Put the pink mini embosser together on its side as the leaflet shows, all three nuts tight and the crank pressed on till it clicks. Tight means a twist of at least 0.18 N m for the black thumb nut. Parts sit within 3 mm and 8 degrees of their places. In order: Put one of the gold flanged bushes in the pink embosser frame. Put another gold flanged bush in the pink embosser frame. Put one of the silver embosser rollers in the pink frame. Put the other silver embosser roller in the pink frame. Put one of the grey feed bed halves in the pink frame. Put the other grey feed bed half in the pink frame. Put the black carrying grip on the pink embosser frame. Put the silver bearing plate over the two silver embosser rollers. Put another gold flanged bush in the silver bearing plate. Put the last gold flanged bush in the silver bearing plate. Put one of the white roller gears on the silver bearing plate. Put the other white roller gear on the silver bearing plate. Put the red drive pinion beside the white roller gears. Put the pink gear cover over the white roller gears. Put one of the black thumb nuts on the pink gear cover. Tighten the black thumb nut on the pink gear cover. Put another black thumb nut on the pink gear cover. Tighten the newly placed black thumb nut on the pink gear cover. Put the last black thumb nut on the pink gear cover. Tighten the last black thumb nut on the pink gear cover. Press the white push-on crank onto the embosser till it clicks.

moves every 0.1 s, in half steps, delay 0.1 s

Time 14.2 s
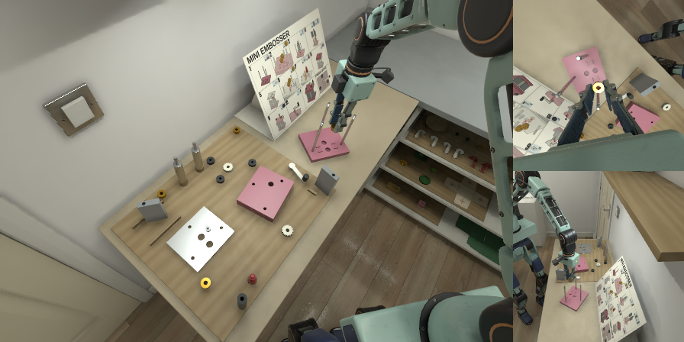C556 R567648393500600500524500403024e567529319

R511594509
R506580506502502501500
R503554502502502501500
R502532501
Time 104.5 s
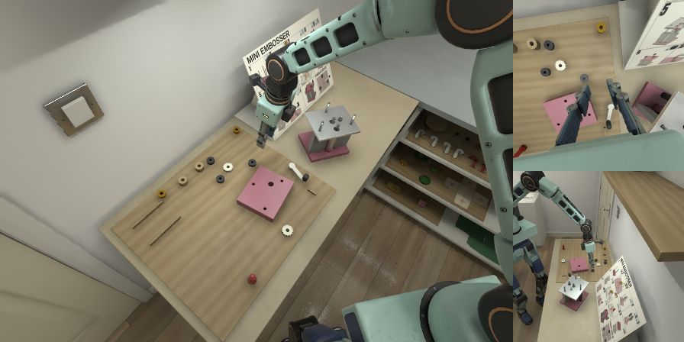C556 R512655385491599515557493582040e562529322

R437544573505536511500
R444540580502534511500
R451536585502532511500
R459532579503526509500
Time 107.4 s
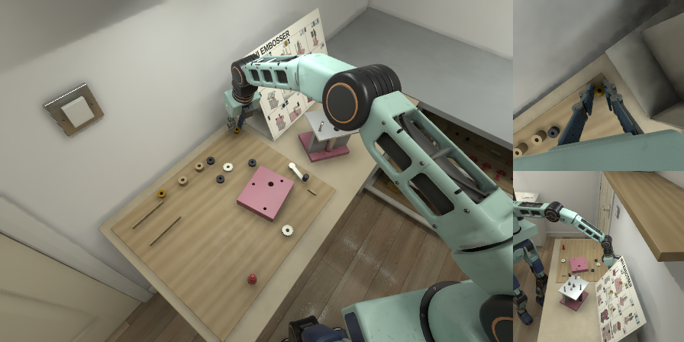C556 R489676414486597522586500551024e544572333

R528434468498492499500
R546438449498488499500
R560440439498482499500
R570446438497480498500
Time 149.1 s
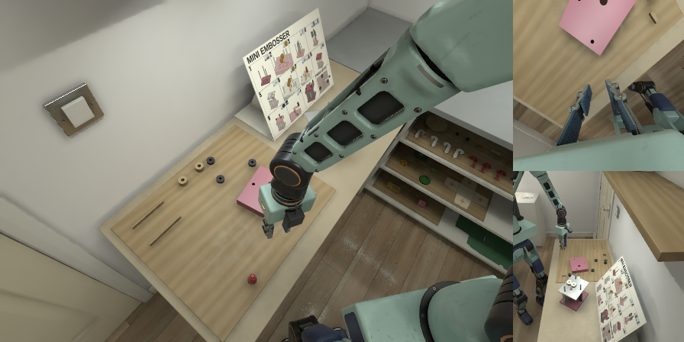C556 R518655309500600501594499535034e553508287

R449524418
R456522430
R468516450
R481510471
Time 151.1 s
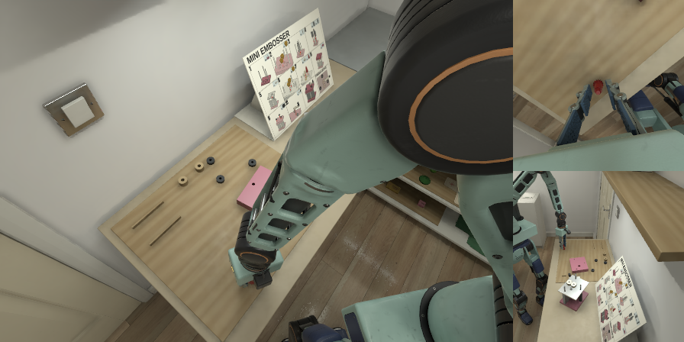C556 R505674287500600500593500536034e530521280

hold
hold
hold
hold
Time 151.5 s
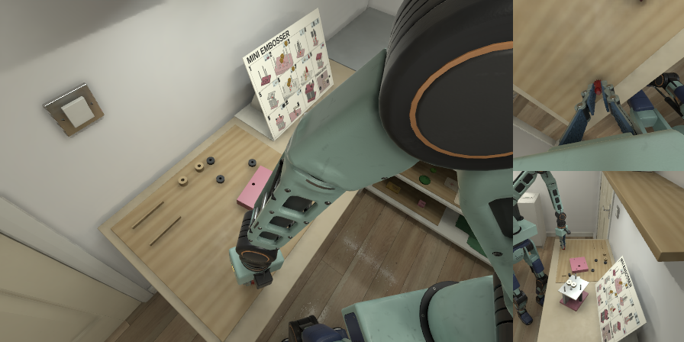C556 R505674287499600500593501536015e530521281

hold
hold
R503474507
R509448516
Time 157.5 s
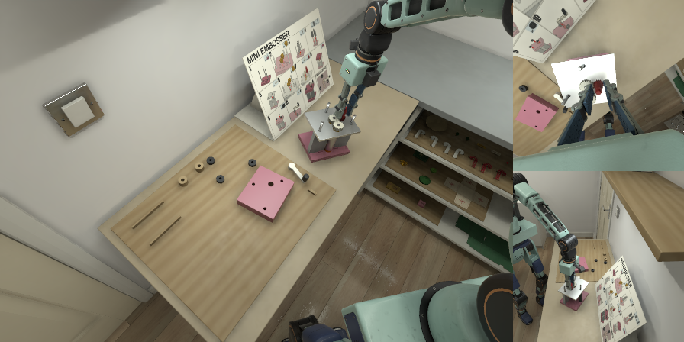C556 R574644404500600500592500540026e588531328

hold
R500472500
R498442499500498500540
R493428493500490500540
R482436483498480499540
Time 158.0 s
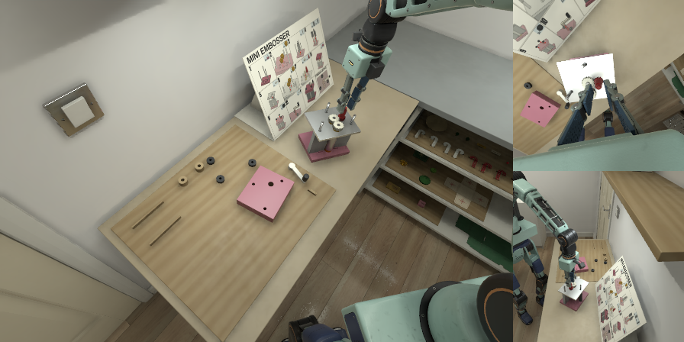C556 R574636404500600501591500541030e588529326

R463464468498462499540
R445492453500442500540e499472476
R432508440500430500540
R430514436499424502540
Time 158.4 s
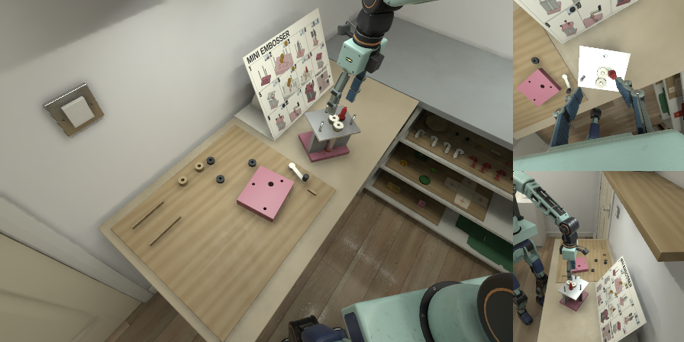C556 R565630395500600501572499570084e587522320

R425520436497422501540
R425524436498422499533
R425534436500424500500
R430548436499426502500
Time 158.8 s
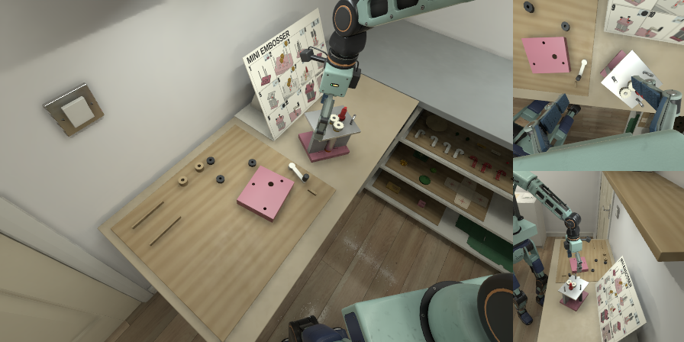C556 R549634381501600500521499598138e585518316

R435562439499430502500
R437570443499434502500
R438574444499436502500
R438576444500436500500
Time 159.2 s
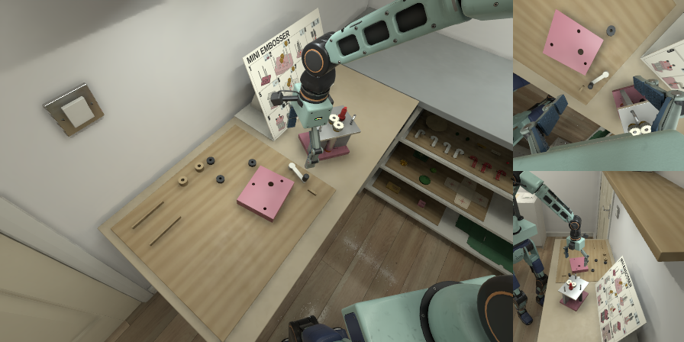C556 R535648368500600500468500595138e581521319

R438576444500436500500
R439572447499436502500
R444566451501442503500
R454556457502452501500
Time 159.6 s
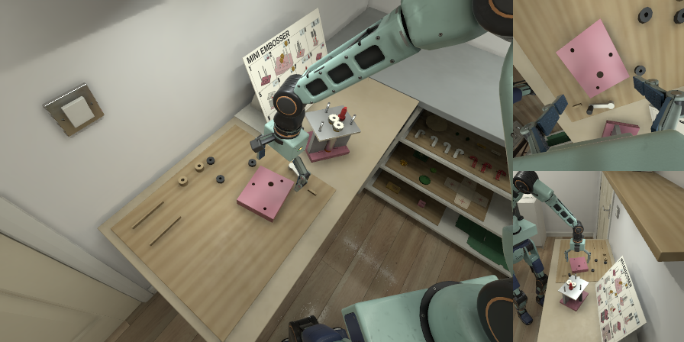C556 R522665356500600499427501568138e573529325

R468540469500466500500
R481524482500478500500
R491512492
hold
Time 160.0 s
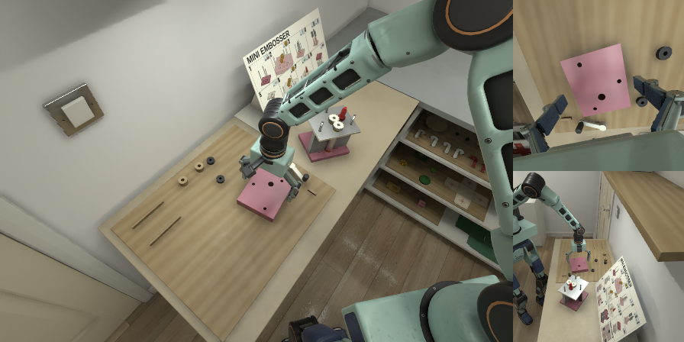C556 R515673350501600500413501549138e566535327

hold
hold
hold
hold
R501520503
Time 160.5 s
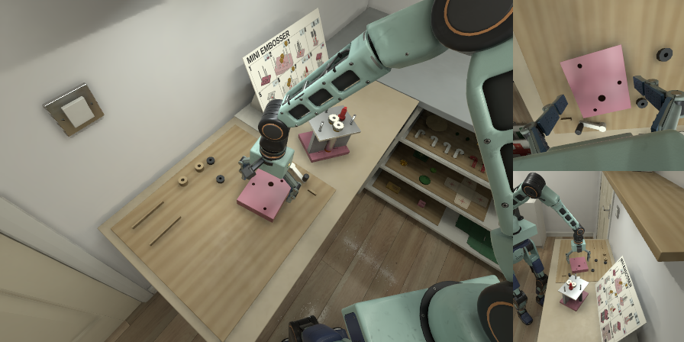C556 R515673350500600500413500549138e566535327

R499540504
R499542502
R500528500
R500514500
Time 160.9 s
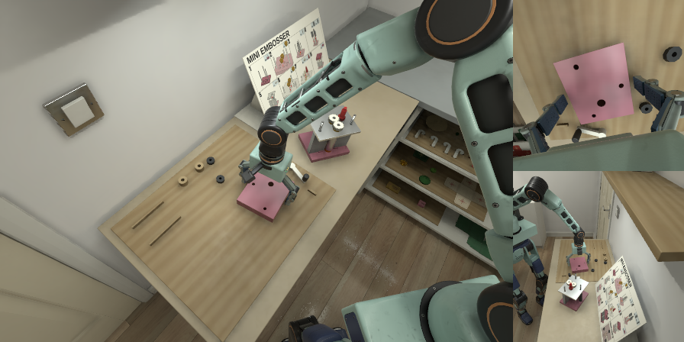C556 R515679350501600500413501550138e564540329

hold
R500500500
R501500498500500500460
R500500500500500500460
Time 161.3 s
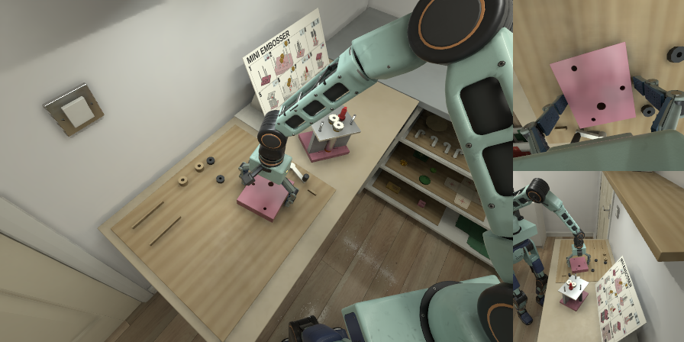C556 R515681350500600500413500550138e563541330

R500500500500500500460
R500500500500500500460
R500500500500500500460
R500500500500500500490
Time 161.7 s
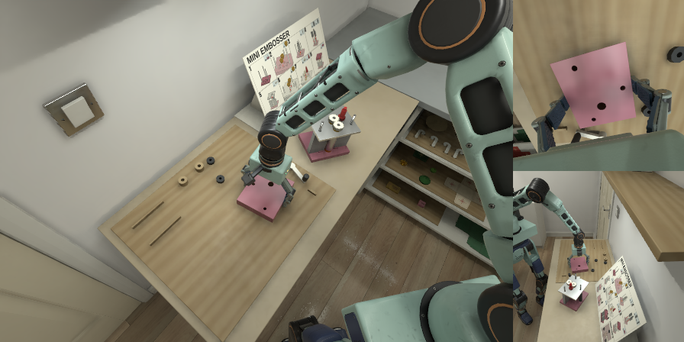C556 R515681350500600500413500550121e563541330

R500500500500500500490
R500500500500500500490
hold
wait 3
R502476504500502500500
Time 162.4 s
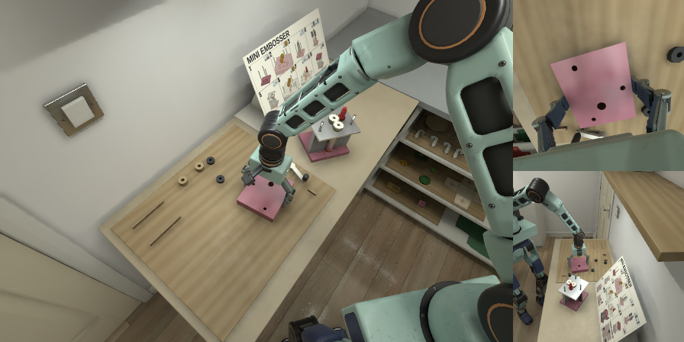C556 R515681350500600500413500550121e563541330

R508448510500504500500
R521426523500510500500
R534418535498516499500
R542418545498520499500
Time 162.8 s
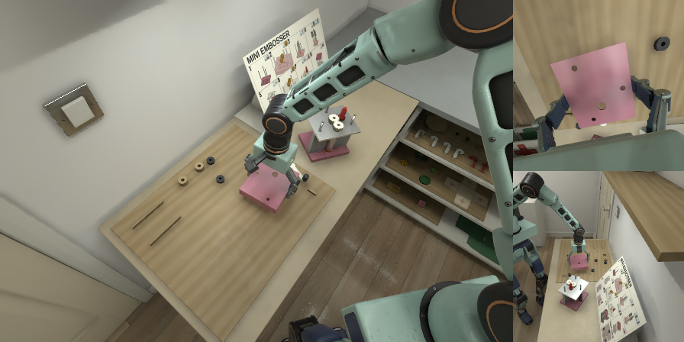C556 R518669354500600501416500554121e568534327

R547420553500522500500
R548424554500522500500
R547426553500522500500
R548426551498524499500
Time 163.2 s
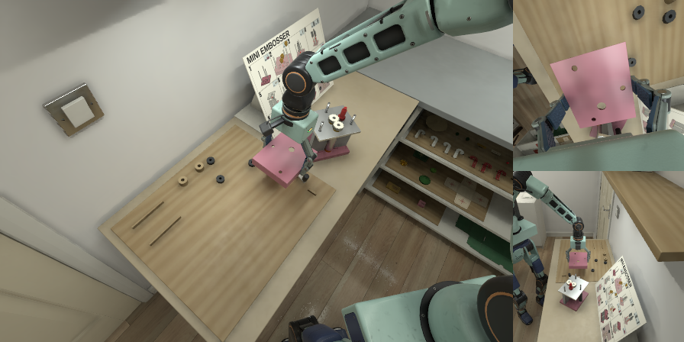C556 R528652365500600500426500567121e579526323

R548426554498524499500
R552434559500526500500
R558446565500528500500
R565458572501530498500
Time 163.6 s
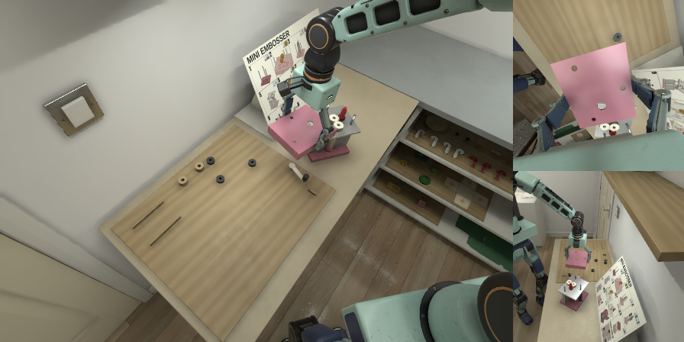C556 R539636377500600500441500580121e586521320

R567470573501532498500
R564478569500532500500
R560486564500528500500
R548506551501522498500e517528521
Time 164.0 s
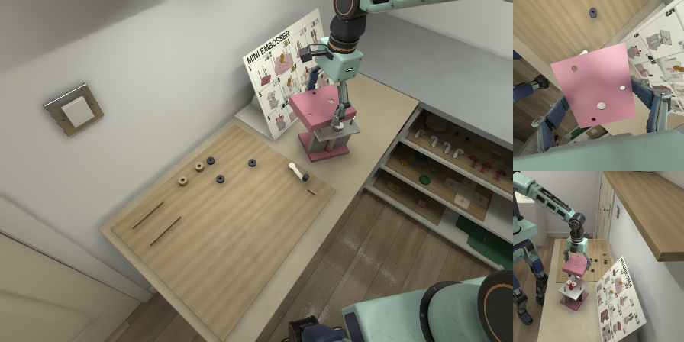C556 R553630393500600499461501592121e591524322

R533524537503516499500
R516530520503508499500
R506522506
R500514500
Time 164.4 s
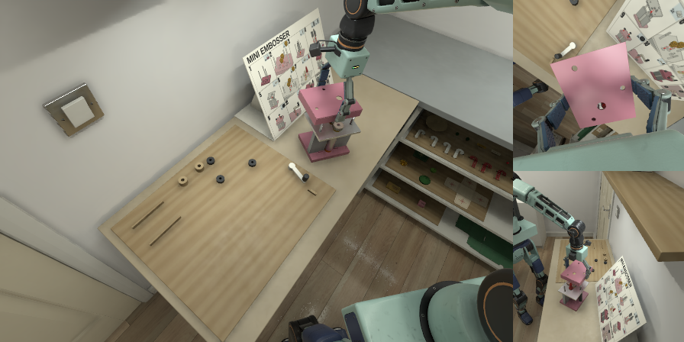C556 R559634400500600500470500596121e594530327

R500506500500500500500
hold
hold
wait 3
R524506507
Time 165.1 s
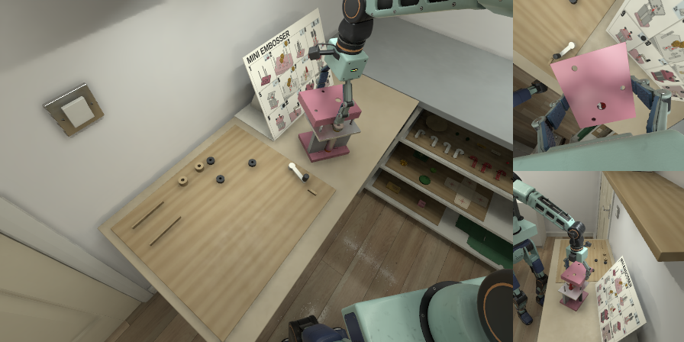C556 R559636400500600500471500596121e593531328

R544514513
R545524511
R529534507
R514540504
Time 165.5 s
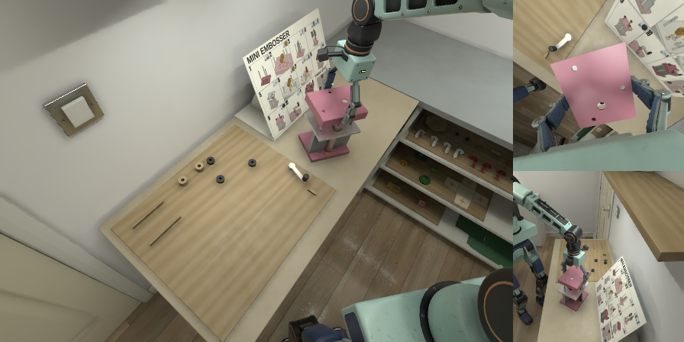C556 R566639402500600500470500596121e597532329

R504538501
R498526499
R498514499
R500506500
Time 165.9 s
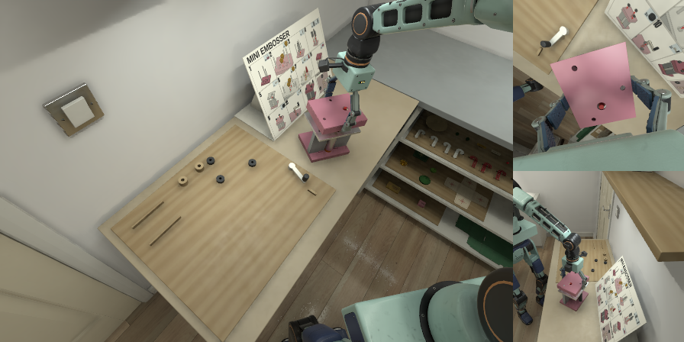C556 R568647402500600500470500596121e597536331

R500504500
R500504500
hold
hold
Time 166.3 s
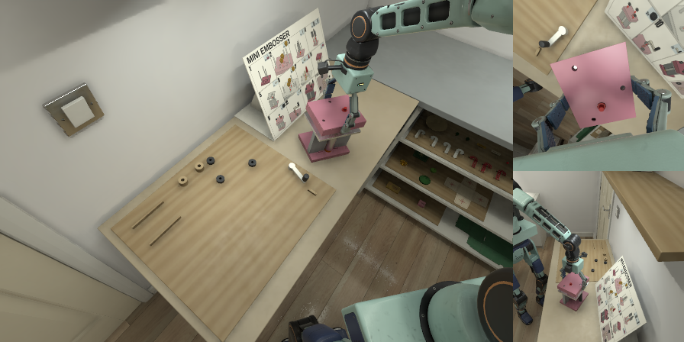C556 R568648402500600500470500596121e597536331

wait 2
R497500501
R497502501
R500504500
R501506498
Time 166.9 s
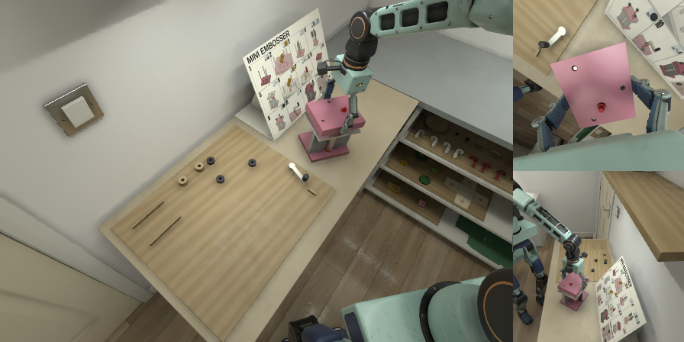C556 R567648402500600500470500596121e597537331

R501506498
hold
hold
hold
R500506500
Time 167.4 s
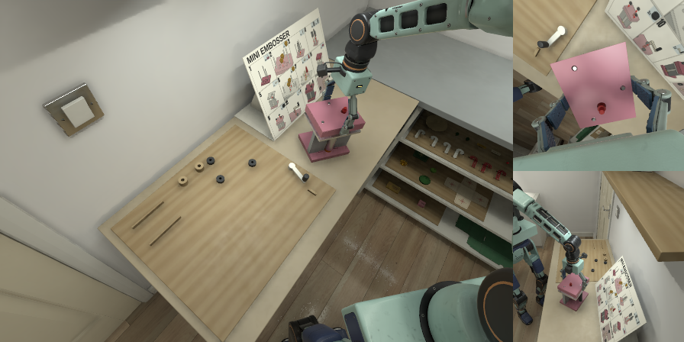C556 R568649402500600500471500596121e597537332

R500514500
R500514500
R498508499
R498504499
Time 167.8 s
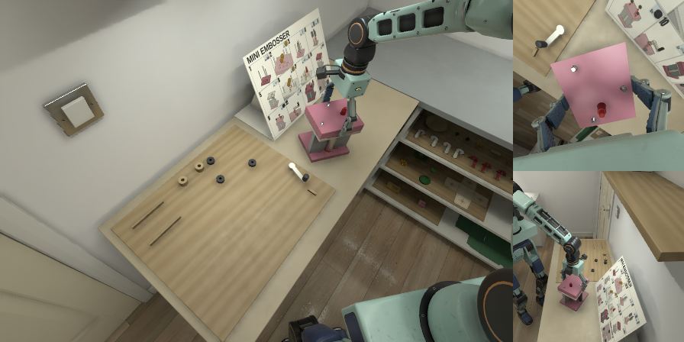C556 R568652402500600500471500596121e597538332

R498504499
R500504500
hold
hold
R500504500500500500513
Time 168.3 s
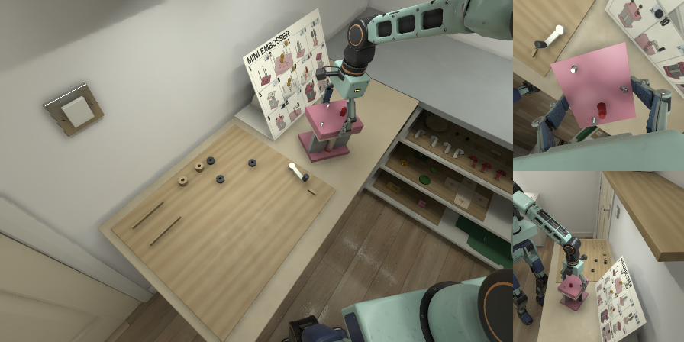C556 R567652402500600500471500596121e597538333

hold
hold
hold
hold
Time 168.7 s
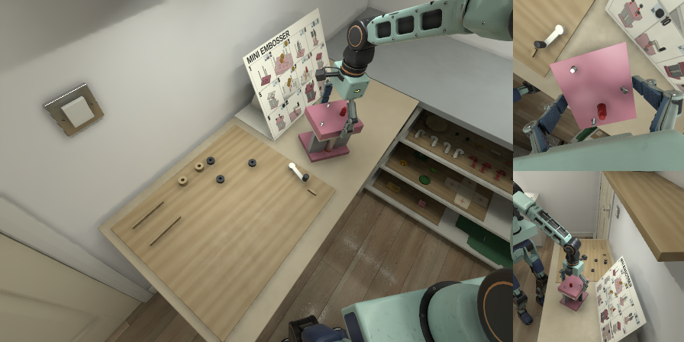C556 R567653402500600500471500596134e597539333

hold
R499472502
R497440501
R497418498
R491416496500500500460
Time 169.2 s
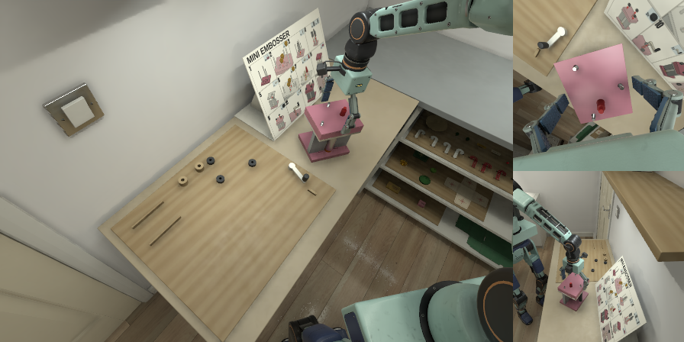C556 R567646402500600500471500596134e597535331

R468436491500500500460
R443464481498500499460
R418492472
R405512466500498500500
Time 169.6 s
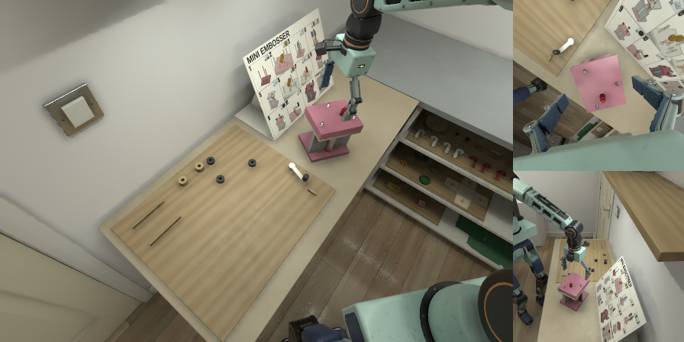C556 R561633400500600500471500596134e594529326

R402532466
R409548468499498502460
R416562471499498502460
R418568472500498500460
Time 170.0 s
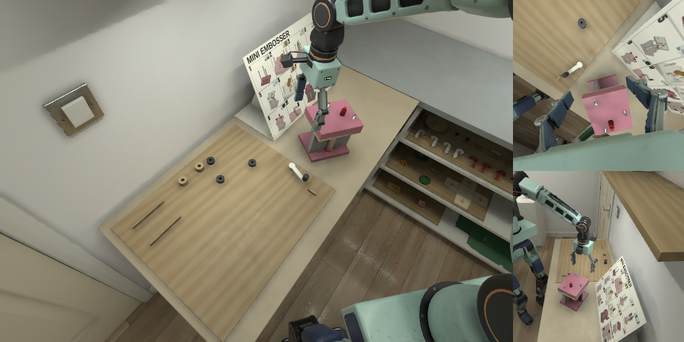C556 R540639392500600500470500595109e583530327

R421568471500500500460
R421570471502500501462
R421570474
R421568471
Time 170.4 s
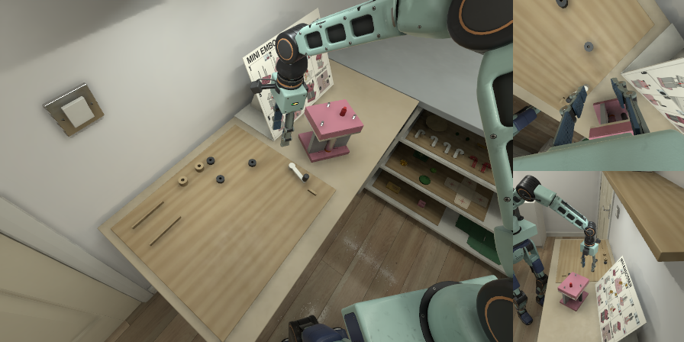C556 R523654386501600500469500595052e572538331

R430562475
R441552480499498502500
R458536484
R475522491
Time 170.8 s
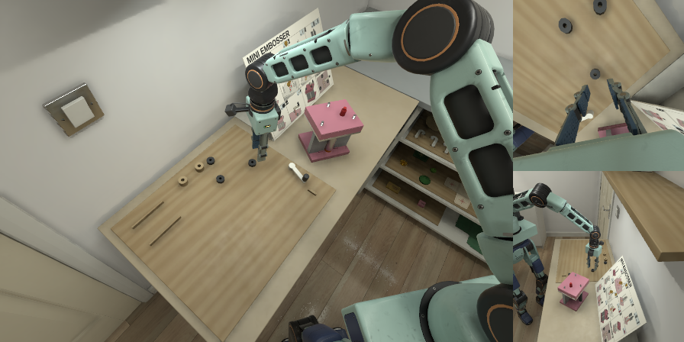C556 R507667380500600500469501595043e560547332

R489510495502500501500
hold
hold
hold
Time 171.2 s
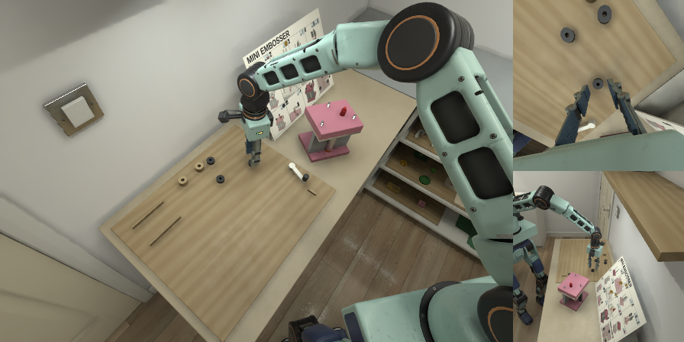C556 R504671379500600500468500595043e558550332

hold
hold
R500518500
R501534498
R501536498
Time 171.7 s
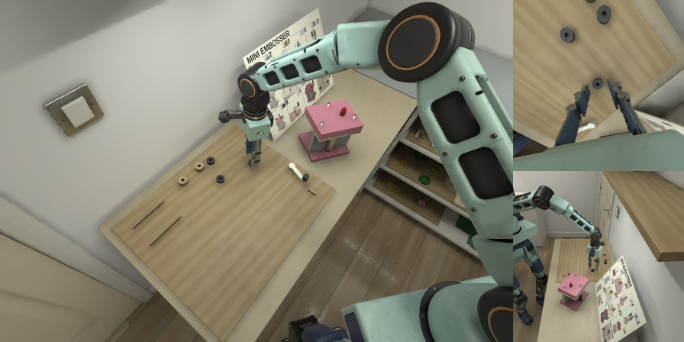C556 R504672379500600500468500595043e558550333

R500524500
R500514500
hold
hold
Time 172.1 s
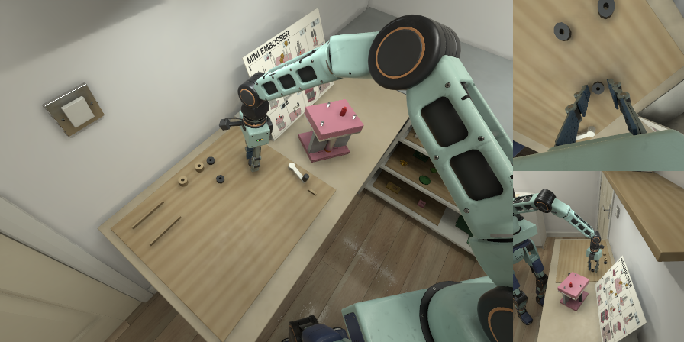C556 R504678379500600500468500595043e557554334

R500500500500500500460
R500500500500500500460
R500500500500500500460
R500500500500500500465
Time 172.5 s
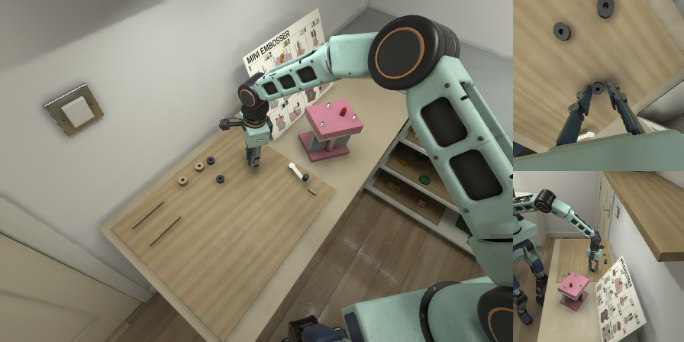C556 R504678379500600500468500595029e556554334

hold
hold
hold
hold
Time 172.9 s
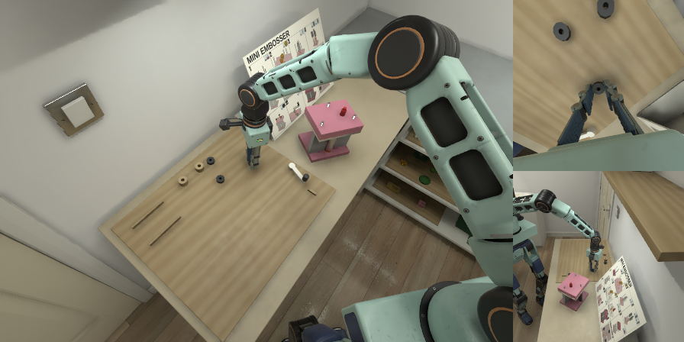C556 R504678379500600500468500595026e556554334

R504474501500498500500
R511448505500496500500
R529428517500490500500
R549426528500482500500
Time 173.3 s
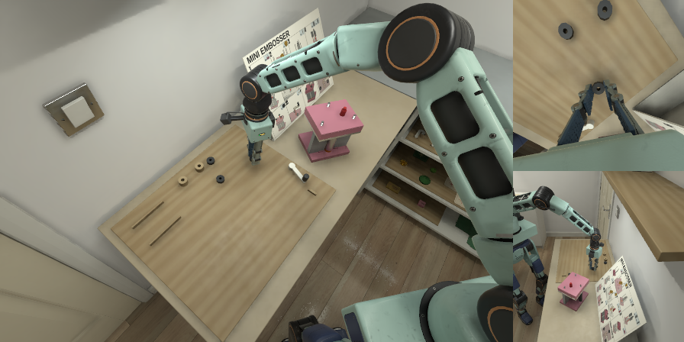C556 R506670380500600500466500594026e558550333

R560428536500478500500e561466502
R568434538498476499500e561474502
R570438539498474499500
R570436539500474500500
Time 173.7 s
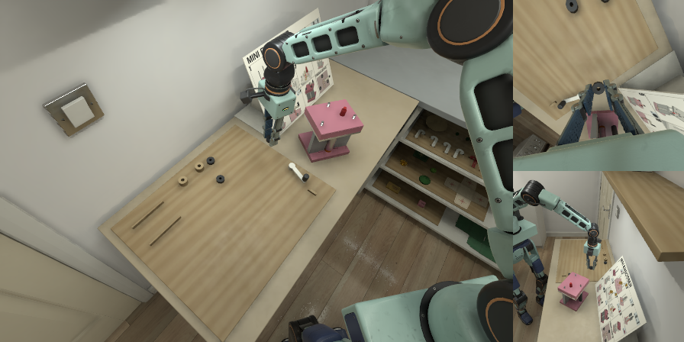C556 R520655388500600500450500587026e570542333

R570436539500474500500
R572436541500474500500
R570442542498474499500
R575450543498472499500
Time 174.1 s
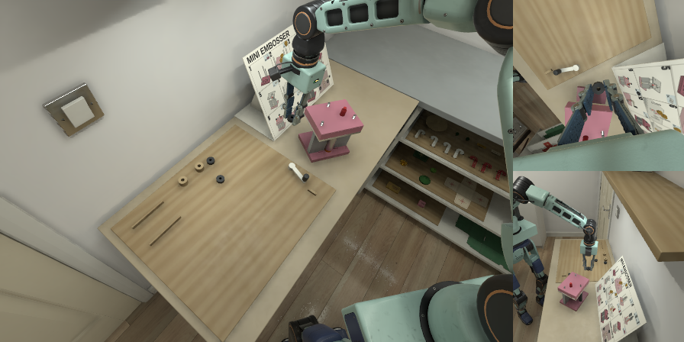C556 R535641396500600500434499575026e582537332

R582460547500470500500
R586468548500470500500
R581476544500470500500
R573484542501472498500
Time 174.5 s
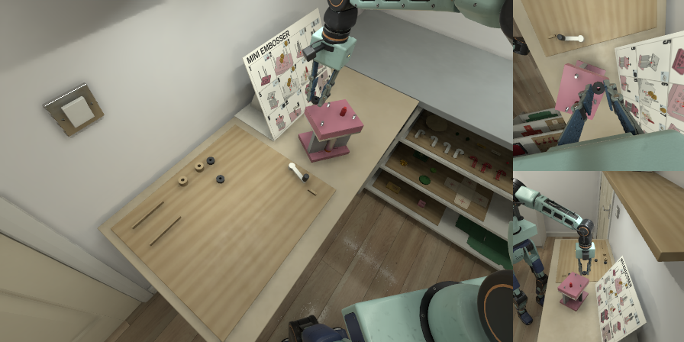C556 R553632407499600500419500558026e591538332

R559504534501478498500
R540524522501486498500
R521530512501492498500
R508522506
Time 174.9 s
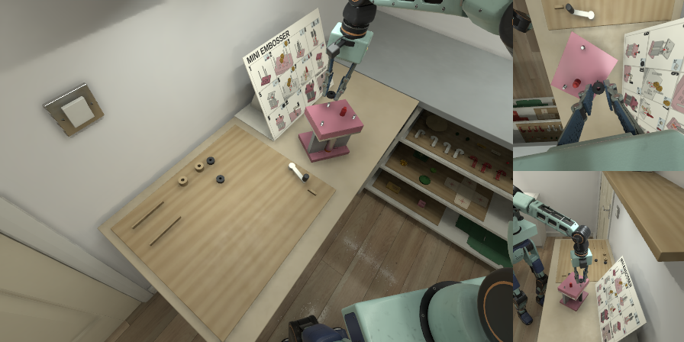C556 R564634413500600500411500546026e597542335

R502512501
R500508500
hold
hold
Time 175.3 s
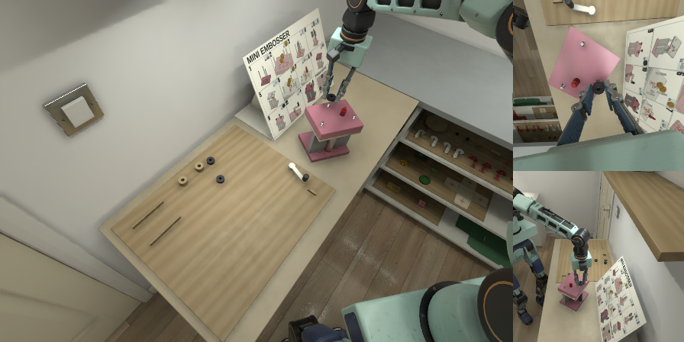C556 R564637414500600500411500545026e597544336

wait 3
R498506499
R499510497
R498512496
R498510499
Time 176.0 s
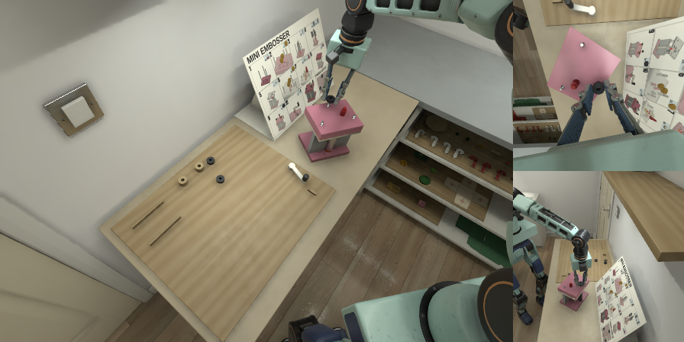C556 R564638413501600500411500545026e597544336

R498508499
R500506500
hold
hold
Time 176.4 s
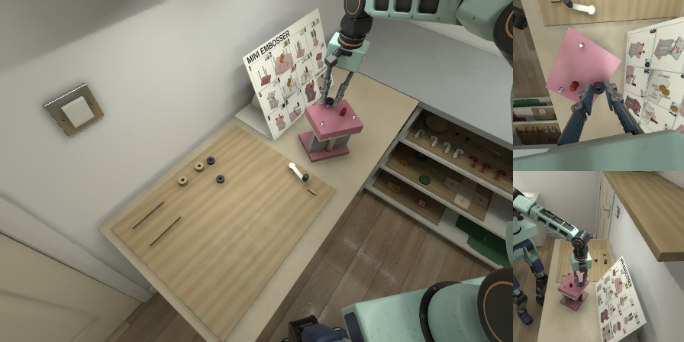C556 R564640413500600500411500545026e597545336

hold
R500504500
R500506500
R500508500
R500506500500502500500
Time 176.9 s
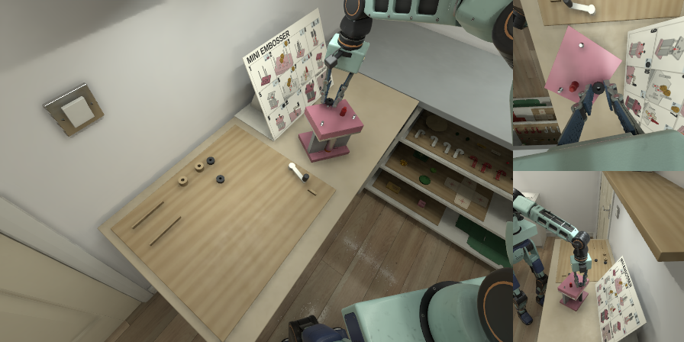C556 R564641413500600500411500545026e597545336

R500504500500516500500
R500502500500534500500
R500502500500564500500
R500502500500592500500
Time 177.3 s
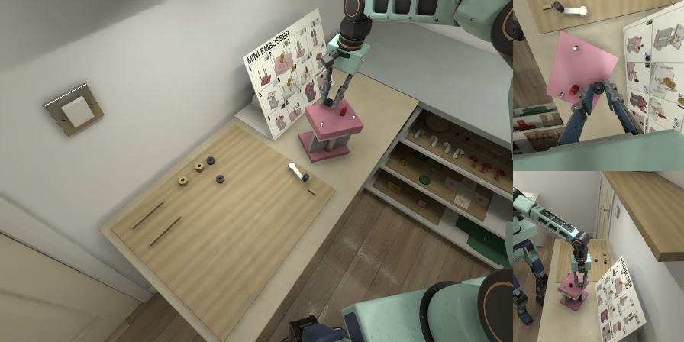C556 R564641413500600500421500562026e596545336

R500502500500604500500
R500502500500608500500e485492497
R500502500500608500500
R500502500500606500500
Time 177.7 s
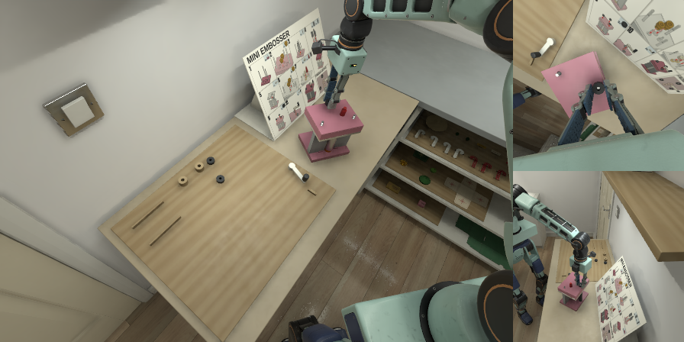C556 R564641413500600500488500599026e593543335

R500502500500608500500
R500502500500608500500
R500502500498606499500
R500502500498608499500
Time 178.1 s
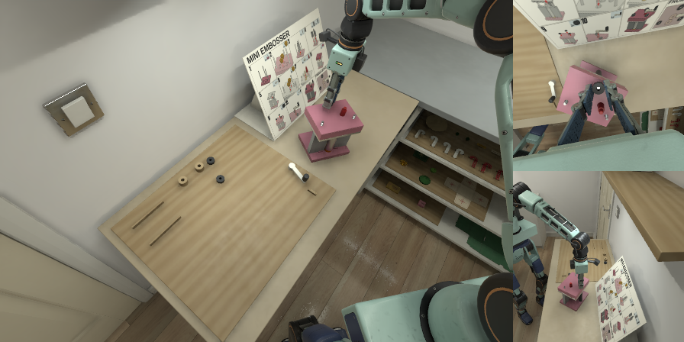C556 R564641413500600500564500577026e588541334

R500502500500608500500
R500502500500608500500
R502502501498606499500
R503502499498606499500
